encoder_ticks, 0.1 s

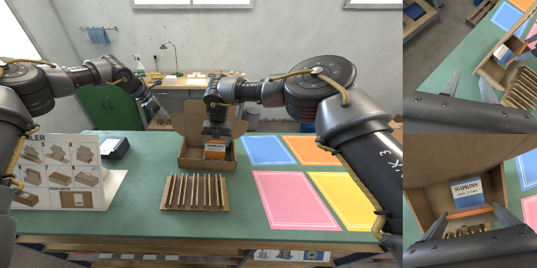R joints 112 -7 -120 66 -66 26 -15, 617 -7 133, 13 0 -99, 0 -100 0, 99. L joints 114 32 -119 67 -46 37 -98, 710 249 217, 27 -49 -83, -86 -51 2, 44. Torso joints 712. Base. Head 6 38. Camera 136 9 561, 78 8 -62, 10 -99 0
3320,1967,686,2804,1296,2339,1878,99,3342,2413,691,2810,1524,2467,928,44,712,0,0,2048,2116,2481

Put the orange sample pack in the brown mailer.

3304,1966,675,2808,1328,2259,1892,91,3339,2408,688,2799,1525,2473,925,44,712,0,0,2048,2116,2481
